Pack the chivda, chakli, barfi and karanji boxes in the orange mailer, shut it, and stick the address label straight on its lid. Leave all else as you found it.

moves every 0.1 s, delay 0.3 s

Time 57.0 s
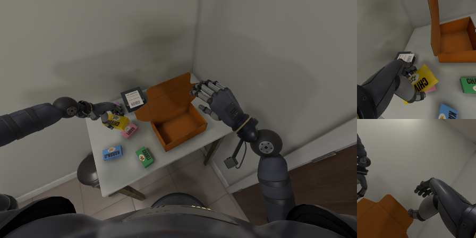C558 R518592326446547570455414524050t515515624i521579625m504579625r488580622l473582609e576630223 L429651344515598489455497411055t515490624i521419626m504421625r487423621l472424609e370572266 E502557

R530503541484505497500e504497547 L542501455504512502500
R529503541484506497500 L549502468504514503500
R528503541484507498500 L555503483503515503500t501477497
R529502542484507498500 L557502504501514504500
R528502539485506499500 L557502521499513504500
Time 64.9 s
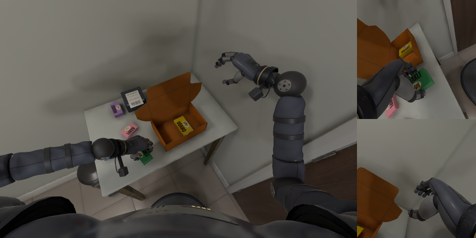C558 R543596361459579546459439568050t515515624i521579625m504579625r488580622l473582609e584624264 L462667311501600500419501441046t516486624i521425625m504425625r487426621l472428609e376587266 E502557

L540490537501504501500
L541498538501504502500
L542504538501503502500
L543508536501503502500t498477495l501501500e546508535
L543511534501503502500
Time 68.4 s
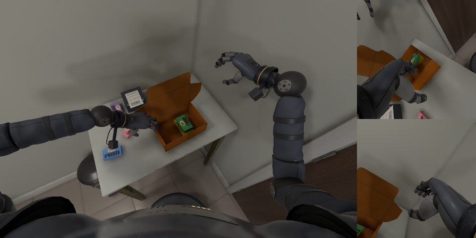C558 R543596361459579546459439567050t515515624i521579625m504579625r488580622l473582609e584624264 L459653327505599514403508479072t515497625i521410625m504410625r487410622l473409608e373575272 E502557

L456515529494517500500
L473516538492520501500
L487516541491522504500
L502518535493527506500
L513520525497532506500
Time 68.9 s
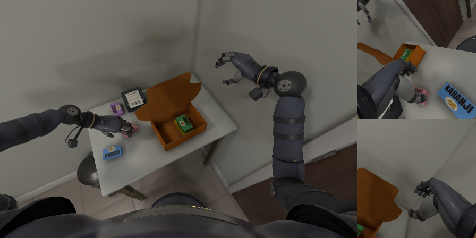C558 R543596361459579546459439567050t515515624i521579625m504579625r488580622l473582609e584624264 L433659331509599509400509500072t515497625i521410625m504410625r487410622l473409609e372575270 E502557

R501500499 L513524514501531506500
L508524506504525505500
L503515501503514502500
L500504500
hold
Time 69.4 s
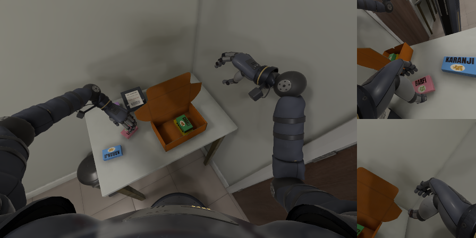C558 R543596361459579546459439568050t515515624i521579625m504579625r488580622l473582609e583624263 L432670345502600497413503549072t515497625i521410625m504410625r487410622l473409609e396587294 E502557

hold
L501507500t500496500i500505500m500505500r500505500l500505501
L500514500500499501500l500505501
L500516500t499496500m500505500r500505500l500504500
L500513500t499496500i500505500m500505500r500505500l499499499
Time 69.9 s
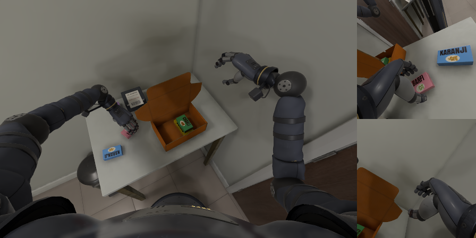C558 R543596361459579546459439568050t515515624i521579625m504579625r488580622l473582609e584624264 L433674346501600500419501559072t515497625i521410625m504410625r487410622l473409609e401590297 E502557

L500508500t500496500i500505500m500505500r500505500l499497498
L500504500t500496500i500505500m500505500r500505500l499497498
Lt500496500i500505500m500505500r500505500l499497498
L500501500t500496500i500505500m500505500r500505500l499497498
Lt500496500i500505500m500505500r500505500l499492498
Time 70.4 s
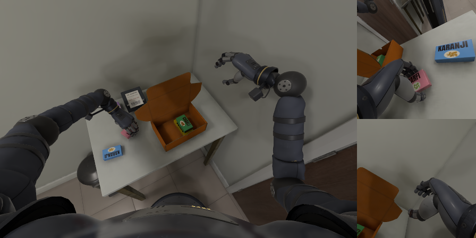C558 R543596361459579546459439568050t515515624i521579625m504579625r488580622l473582609e584624264 L433680346500600500419500558058t515491625i521418625m504418626r487418622l473417611e405593298 E502557

Lt500501500i500505500m500502500r500505500
Lt500495500i500502500r500505500
Lt501485498i500505499m500502499r500501500
Lt501476496i500508498m500505498r500502500
L500499499t501476496i500509498l500501500
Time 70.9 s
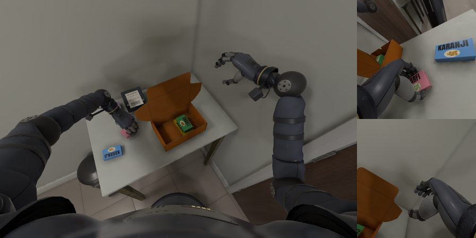C558 R543596361459579546459439568050t515515624i521579625m504579625r488580622l473582609e584624264 L433681346500600500419500558050t515489625i521424626m504424626r487424622l473412610e405593298 E502557

L500494499t500477496i500512498m500508498r500504499
L500487500i500513498
L500478500r501504499l500502500e486487499
L500473500
L500481500
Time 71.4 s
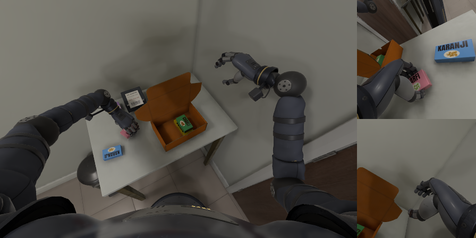C558 R543596361459579546459439568050t515515624i521579625m504579625r488580622l473582609e584624264 L433680346500600500419500558047t516485624i521424625m504424625r487424622l472411609e404592298 E502557

Ll500502500
hold
hold
hold
L500498493501486500500l500501500
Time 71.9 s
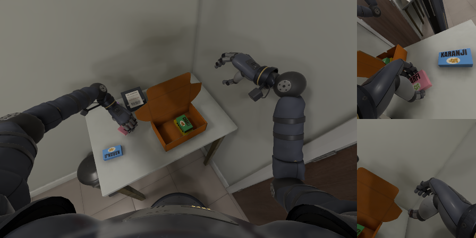C558 R543596361459579546459439568050t515515624i521579625m504579625r488580622l473582609e584624264 L433671346500600500419500558046t516486624i521424625m504424625r488425622l472413609e399587297 E502557

L501497486502471500500
L500495482503466500500
L501494481503466500500e464487464
L503494481502466500500t499478496m501507499l500501500e469483467
L506494481502467500500
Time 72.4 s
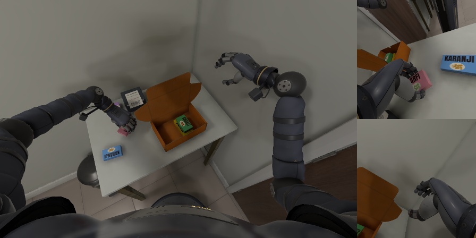C558 R543596361459579546459439568050t515515624i521579625m504579625r488580622l473582609e583624263 L433671343499600501408499540046t516486624i521424625m504424625r488425622l472416609e391587290 E502557

L508493482502469500500
L509492482502470499500
L510492483502474498500
L512492486501478498500
L513493488501480498500
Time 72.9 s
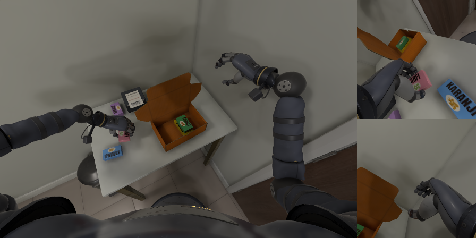C558 R543596361459579546459439568050t515515624i521579625m504579625r488580622l473582609e584624263 L435667333496600504404497473046t515486624i521425625m504424625r488425622l472417609e373577270 E502557

L514493488501481498500
L518492488501480497500
L520492489502479498500
L523491491503477498500
L531487494503473498500
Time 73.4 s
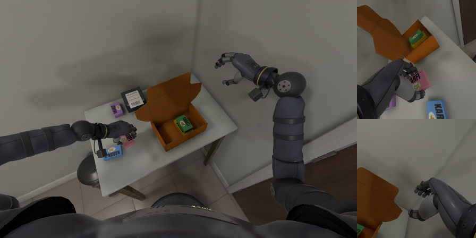C558 R543597361459579546459439568050t515515624i521579625m504579625r488580622l473582609e584624263 L443663325498600506422502438046t515486624i521425625m504424625r488425622l472417609e371578263 E502557

L540485499502468499500
L546485507502466500500
L548486514502466500500
L548490522501467500500
L547495529500467501500
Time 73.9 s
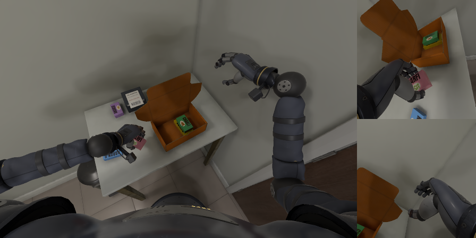C558 R543596361459579546459439568050t515515624i521579625m504579625r488580622l473582609e584624264 L458658321498600509457507410046t515486624i521425625m504424625r488425622l472417609e378594259 E502557

L546503535500467501500e588533532
L542512538500468499500e582519529
L532527534497473495500e564510518
L521540527495480491500e544505507
L510547514496490494500e523503499
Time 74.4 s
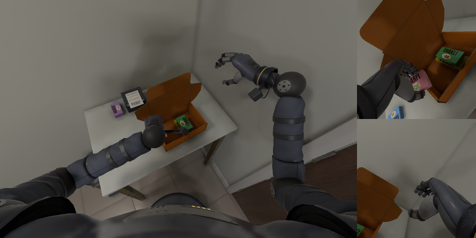C558 R543596361459579546459439568050t515515624i521579625m504579625r488580622l473582609e584624264 L482654334493600507520509402046t515486624i521425625m504424625r488425622l472417609e418622271 E502557

L503545504e510503495
L500534500e503503495
L500521500e501501497
L500509500
L500502500
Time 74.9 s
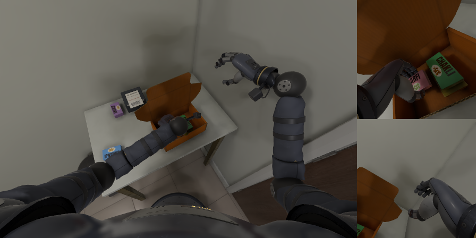C558 R543596361459579546459439568050t515515624i521579625m504579625r488580622l473582609e584624264 L493676345501600500549500413046t515486624i521425625m504424625r488425622l472417609e440625274 E502557

L500500500
hold
Lt500484498i500508499m500505499r500502499l500501500
Lt500495500i500502500m500501500r500501500l500501500
L501500499t500501500i500499500m500499500r500499500l500499500
